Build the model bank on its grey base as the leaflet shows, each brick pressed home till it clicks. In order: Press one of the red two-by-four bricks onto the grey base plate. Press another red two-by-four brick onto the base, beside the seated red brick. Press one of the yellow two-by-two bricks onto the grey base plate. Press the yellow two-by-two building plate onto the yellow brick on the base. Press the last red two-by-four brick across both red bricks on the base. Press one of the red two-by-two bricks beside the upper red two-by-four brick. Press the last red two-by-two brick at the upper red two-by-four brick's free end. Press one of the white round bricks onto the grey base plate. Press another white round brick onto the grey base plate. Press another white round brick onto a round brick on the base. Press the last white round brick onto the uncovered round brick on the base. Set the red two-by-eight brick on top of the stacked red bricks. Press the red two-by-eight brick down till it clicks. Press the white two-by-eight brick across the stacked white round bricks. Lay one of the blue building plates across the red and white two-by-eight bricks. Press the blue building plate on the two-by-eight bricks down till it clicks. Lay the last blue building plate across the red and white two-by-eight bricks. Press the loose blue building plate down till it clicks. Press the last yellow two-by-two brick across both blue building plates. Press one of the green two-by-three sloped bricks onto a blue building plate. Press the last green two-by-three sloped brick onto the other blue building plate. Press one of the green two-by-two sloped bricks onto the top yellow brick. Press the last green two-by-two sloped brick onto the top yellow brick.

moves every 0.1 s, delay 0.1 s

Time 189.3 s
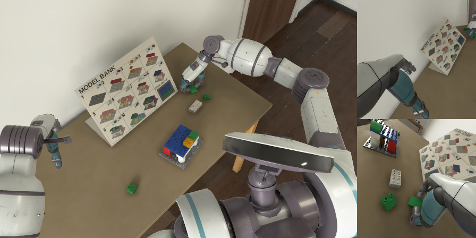C557 R516808498500600500412500453013t524534635i526582636m509554593e629746450 L402727376500600500527500404119t522514652i530370654m506370654e408713244

Rt501507495i502491495m500499496
Rt501511495i502487495
Ri502489495m500500496
Rt501513496i502486495m500500496
R500496500m500500496
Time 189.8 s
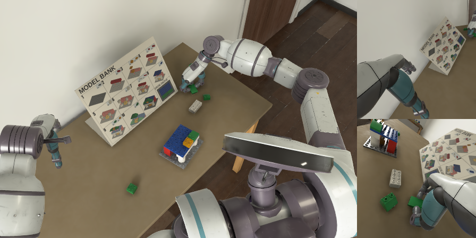C557 R516809498500600500412500453013t524534633i526581635m509554587e629747450 L402727377500600500527500404119t522514652i530370654m506370654e408713244

R500490500m500500496
R500479500m500500496
R500469499e501483503
R498464489500504500500m500501497
R496465472499510499500
